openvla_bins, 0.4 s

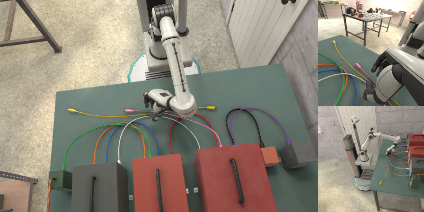R -52 28 1225, -34 54 77, -41 -82 39, 19, tips 24 38 155, 24 95 157, 9 62 105, -14 57 94, -30 55 84. Base. Camera 2021, -7 -40 -92

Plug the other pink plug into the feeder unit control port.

76 107 157 133 147 166 35 128 128 128 128 128 128 128 128 128 128 128 128 128 128 128 128 128 128
